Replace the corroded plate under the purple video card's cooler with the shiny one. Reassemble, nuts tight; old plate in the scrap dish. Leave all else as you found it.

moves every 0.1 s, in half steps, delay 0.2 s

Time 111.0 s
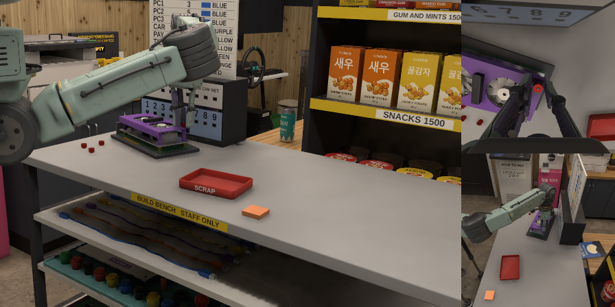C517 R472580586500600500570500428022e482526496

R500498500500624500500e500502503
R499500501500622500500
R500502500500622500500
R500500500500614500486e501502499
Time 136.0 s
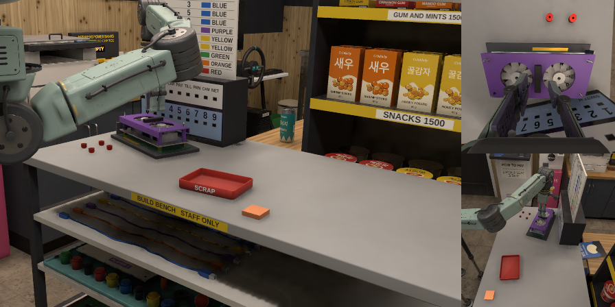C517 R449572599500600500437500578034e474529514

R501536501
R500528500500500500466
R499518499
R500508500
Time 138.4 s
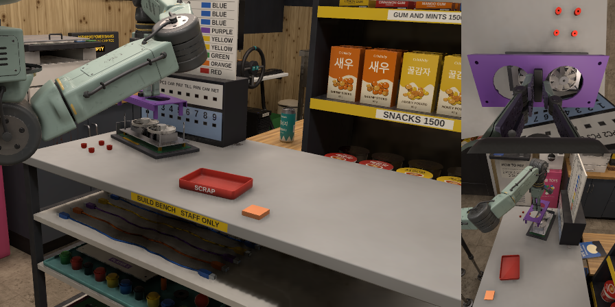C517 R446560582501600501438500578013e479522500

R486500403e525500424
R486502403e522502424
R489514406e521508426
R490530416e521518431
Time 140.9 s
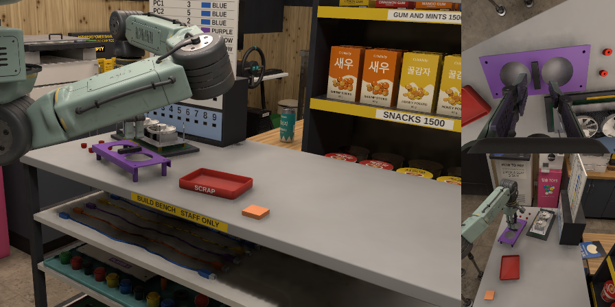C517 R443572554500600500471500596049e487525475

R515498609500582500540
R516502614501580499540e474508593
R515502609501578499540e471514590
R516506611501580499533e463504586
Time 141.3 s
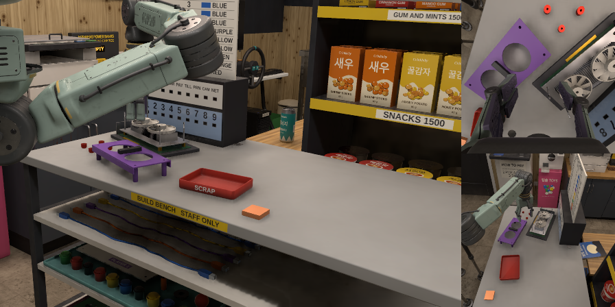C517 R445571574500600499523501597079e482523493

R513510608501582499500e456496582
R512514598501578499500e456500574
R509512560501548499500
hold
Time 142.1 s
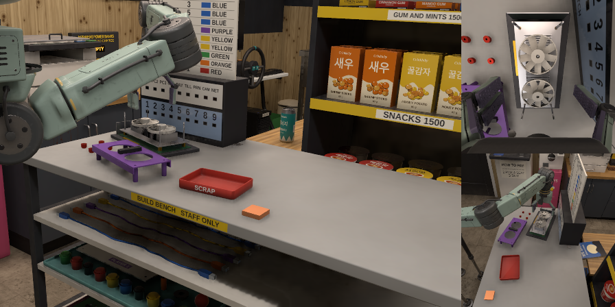C517 R449573599500600500578500562112e473524513

hold
R500520500
R500540500
R501550499
R500548500e509518497
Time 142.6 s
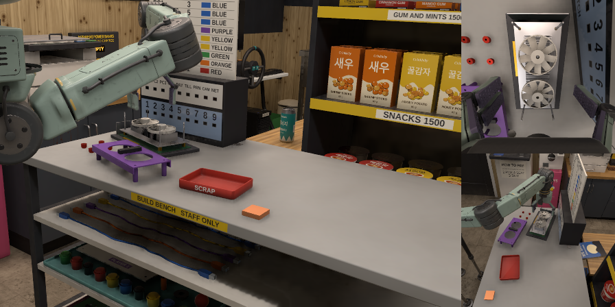C517 R449576599500600501578500562112e474526513

R500550500e507516499
R500550500
R501544499
R500538500
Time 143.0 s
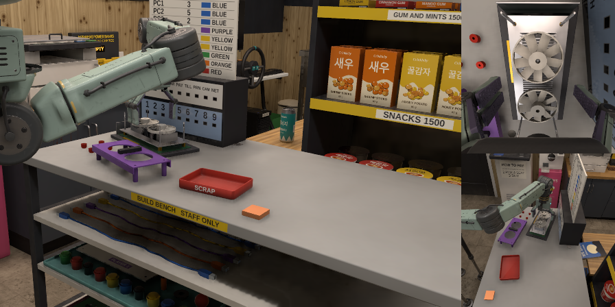C517 R449586599500600500578500562112e475530513

R500526500
R500514500
R499508499
hold
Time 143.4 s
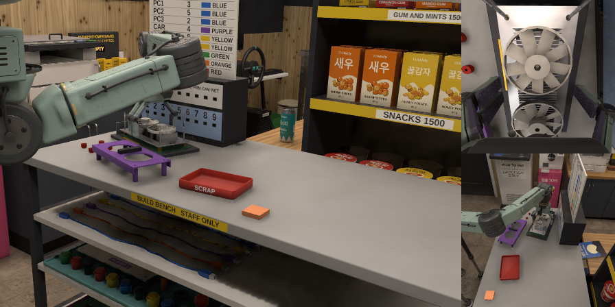C517 R449593599500600501578500562112e476534513

R500500500
R500498500500500500476
hold
R500500500
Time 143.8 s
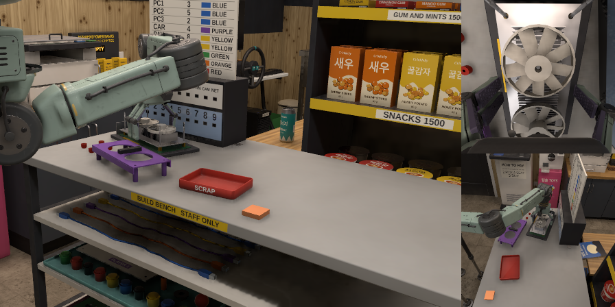C517 R449594599500600501578500562112e477534513

hold
hold
hold
hold
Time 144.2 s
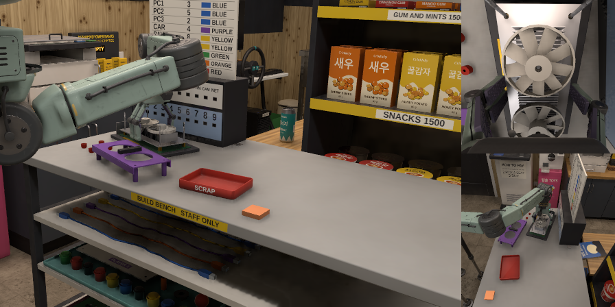C517 R449594599500600501578500562100e477534513

hold
hold
hold
R500488500
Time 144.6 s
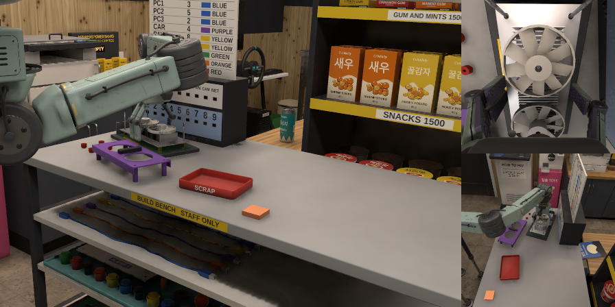C517 R449594599500600500578500562100e477534513

R500474500
R500454500e490474501
R500438500e487468501
R500432500e487468501
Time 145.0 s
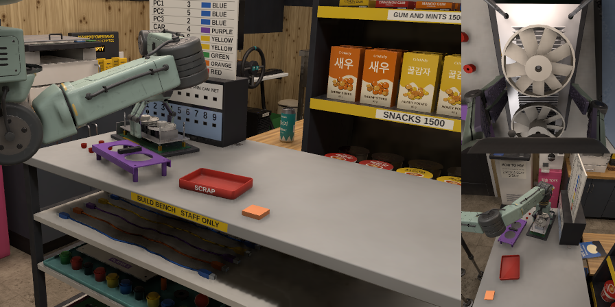C517 R449589599500600500578500562100e476531513

R500440500e489474502
R500456500e492480500
R504470496
R528478480500496500500
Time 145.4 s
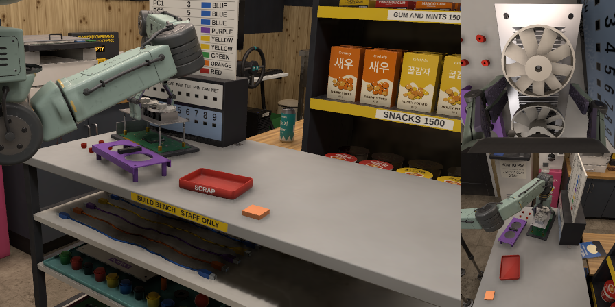C517 R449576599500600500578500562100e474526512

R555482459500494500500
R571490447500492500500e533496442
R577496445499492501500e532496437
R574498445497492500500e529502440
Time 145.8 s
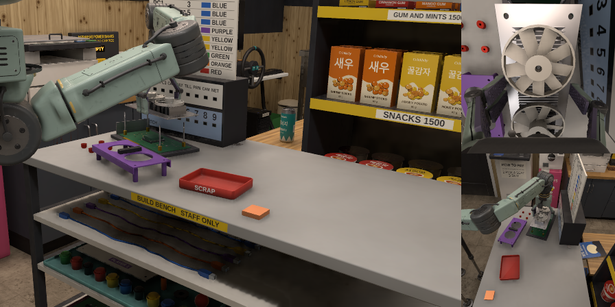C517 R461574590500600501575499566100e478525504

R574498445499494499500e526504440
R577498442500494500500e525504439
R576496443500492500500e520502440
R577498445500492500500e519506441
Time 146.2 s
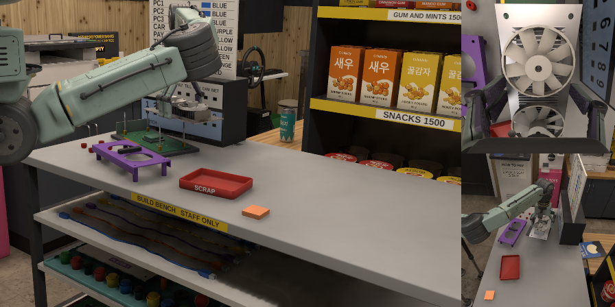C517 R475574580500600500572500569100e484526491

R575498446499494499500e516508447
R574498445499494499500e513508450
R573500446500492500500e510508449
R571510447500492500500e510512452
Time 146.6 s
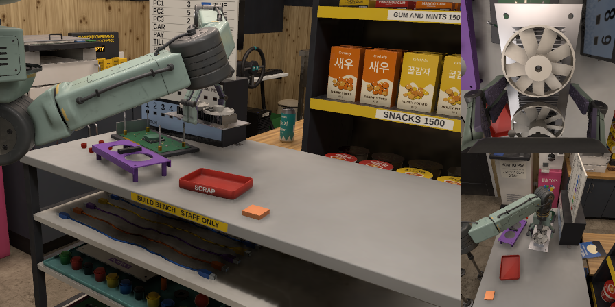C517 R493574566500600500567500574100e488527478

R568524450499492499500e511518457
R546552465499492499500e512528466
R526576481500492500500e512538478
R510590493500492500500e512544486
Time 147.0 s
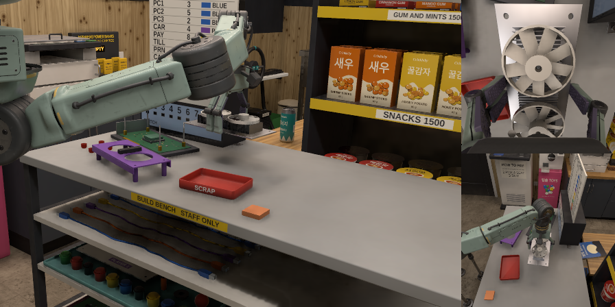C517 R505582557500600500562500578100e490532469

R501586499500494500500e510540493
R497564500
R497536500
R500518500
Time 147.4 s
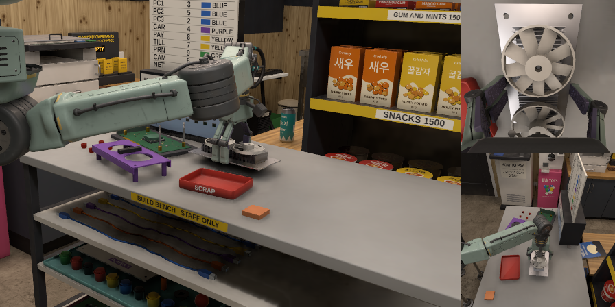C517 R505598557500600500560500580100e492540468

R500510500500500500512
R500504500
hold
hold
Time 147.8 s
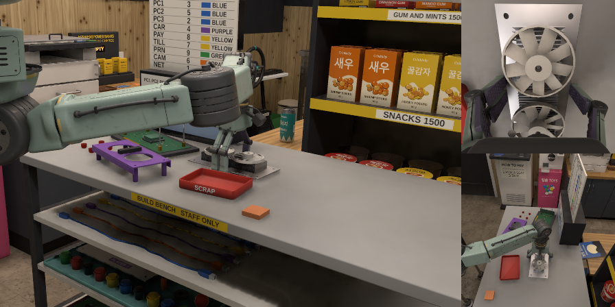C517 R505600557500600500560500580107e493542468

hold
hold
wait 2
R500446500
R499394501500500500460e487446504
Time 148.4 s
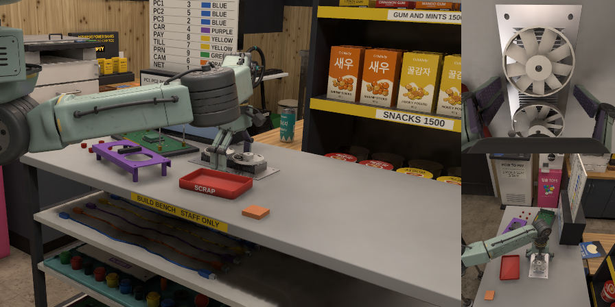C517 R505600557500600500560500580112e493542468

R490376507500504500460e483434514
R477388516500508500460e482442525
R449424536500510500460e485458539
R424452557500510500460e484470553
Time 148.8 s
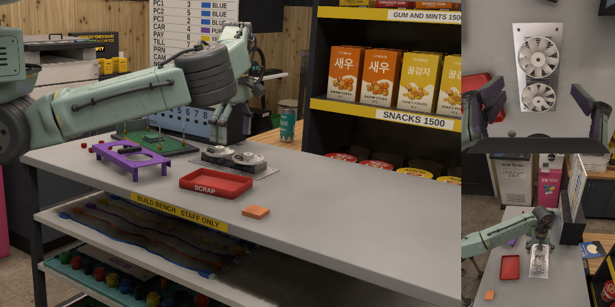C517 R502575559500600501563500578093e490530470

R408480569500510500467e484480565
R406496569500510500500e482486569
R404502570499510501500e479490571
R406500569500508500500e476492574
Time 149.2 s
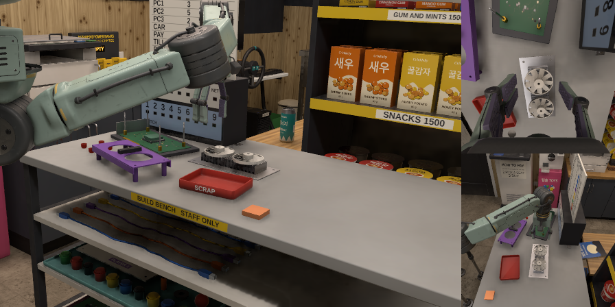C517 R483571574500600500569500573057e486525483

R404500570500508500500e472494575
R404502570500508500500e466494575
R408504569501510501500e463498575
R410514565501510501500e464504572
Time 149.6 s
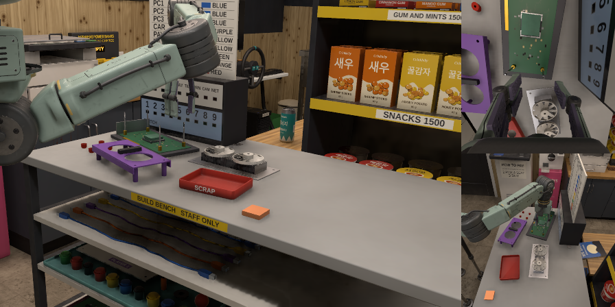C517 R465571587500600499572500569056e480524499

R429548553500510500500e474518560
R451574538501510499500e489530541
R475558518e499524517
R491524505501502501500
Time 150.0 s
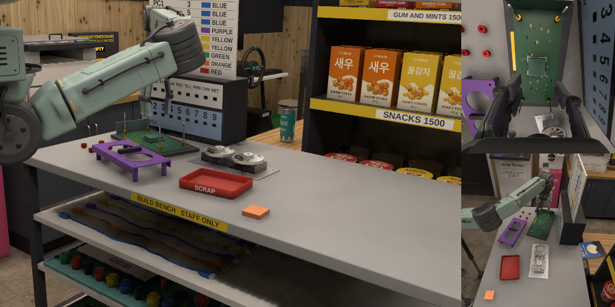C517 R449582599501600499578500563056e474527512

hold
hold
hold
hold
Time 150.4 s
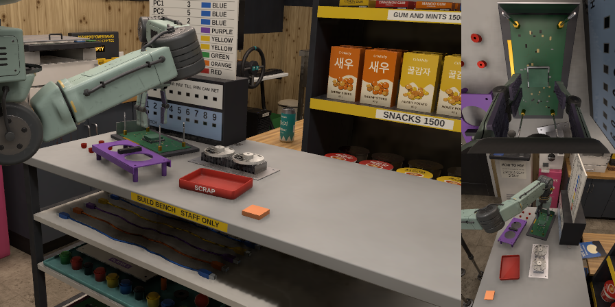C517 R449583599500600500578500562056e474528513

R500524500
R501548499
R501548499
R500528500500500500472
R500512500
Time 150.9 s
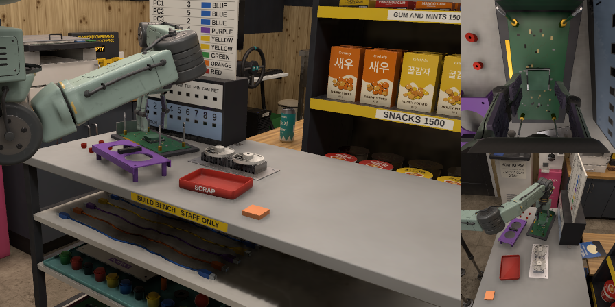C517 R449590599500600500578500562056e476532513

R500506500e500496497
hold
R500500500
hold
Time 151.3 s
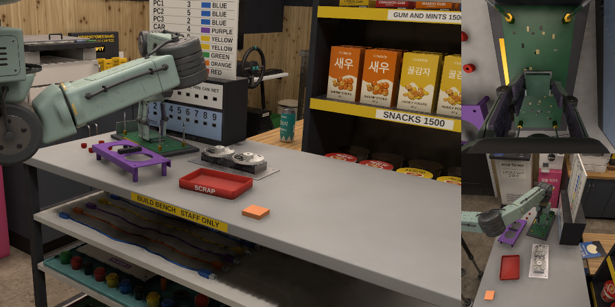C517 R449592599500600500578500563040e476532513

hold
hold
hold
R500486500
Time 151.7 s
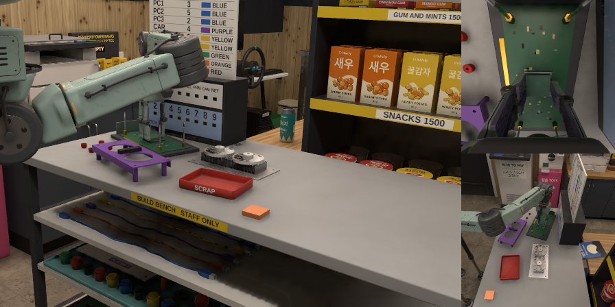C517 R449592599500600500578500563040e476532513

R501468499
R503430494500494500500
R509404483500490500500e494456481
R527414453500488500500e510456452
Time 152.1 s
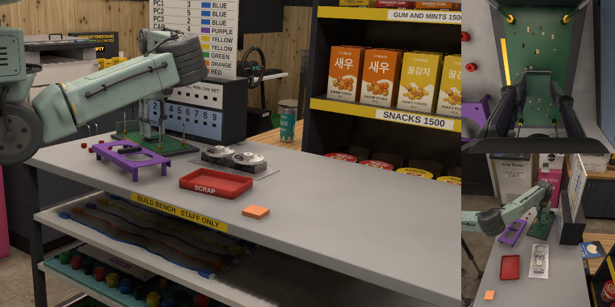C517 R449588599500600500578500563040e475530512

R544444424500486500500e531470422
R556474404500486500500e543488402
R559492399499488501500e542498398
R559500396499488501500e536504395
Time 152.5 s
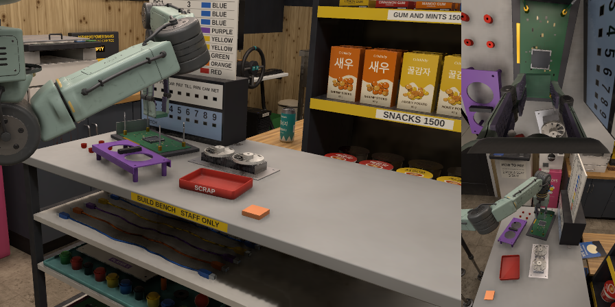C517 R457572584500600501570499571040e481523497

R559500396497488500500e530508395
R560500395497488500500e525510392
R560500397499488501500e518512393
R562502396499490501500e511516391
